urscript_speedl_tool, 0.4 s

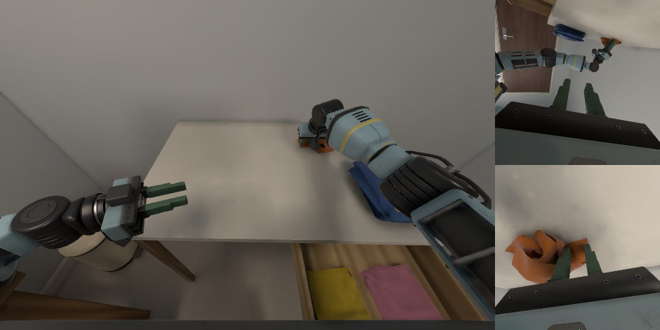R 255 448 572, 1 90 43, -100 1 1, 25. L -142 293 200, 94 7 33, -34 2 94, 28. Base. Head 0 46. Camera 1292, 0 72 70, 100 0 0

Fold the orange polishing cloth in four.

speedl(in_tool([0.001, 0.000, 0.013, 0.00, 0.00, 0.00]), a=5) # right
rq_move(196) # right
speedl(in_tool([0.000, 0.000, 0.000, 0.00, 0.00, 0.00]), a=5) # left
rq_move(191) # left
set_base([0.000, 0.000, 0.000])
set_head([0.00, 0.00])
